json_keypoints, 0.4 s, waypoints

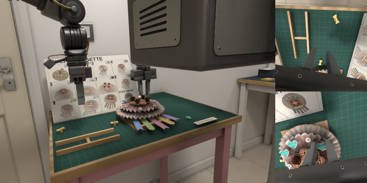R 532 -53 81, 0 0 -100, 2 -100 0, 23. L 452 236 123, 0 0 -100, 99 -17 0, 26. Base. Camera -167 301 279, 89 -41 -22, -43 -90 -5
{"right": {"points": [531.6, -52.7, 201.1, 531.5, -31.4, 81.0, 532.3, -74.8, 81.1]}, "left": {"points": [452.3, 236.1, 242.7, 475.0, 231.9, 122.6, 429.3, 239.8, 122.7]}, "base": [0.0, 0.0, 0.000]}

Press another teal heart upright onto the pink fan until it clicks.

{"right": {"points": [531.1, -52.8, 189.5, 531.1, -35.9, 69.4, 531.8, -70.5, 69.5]}, "left": {"points": [452.3, 236.0, 242.8, 475.1, 231.8, 122.8, 429.3, 239.7, 122.9]}, "base": [0.1, 0.0, 0.000]}
